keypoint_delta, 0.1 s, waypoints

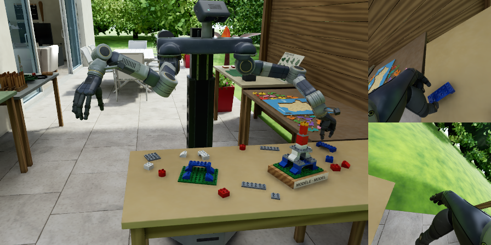R -347 334 1062, 0 100 0, -29 0 -96, 96, tips 15 -12 123, 21 106 124, 4 106 125, -13 107 122, -28 104 102. L 734 561 1381, 0 100 0, -88 0 -48, 28, tips 15 -17 124, 15 -76 126, 6 -43 74, -10 -40 66, -21 -39 59. Base. Camera 632, 0 33 94, 100 0 0

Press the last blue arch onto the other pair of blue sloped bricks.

R500500500t500500500 L511515504498500496504500504t500500501i500500500m500500501l500500500 B500500500
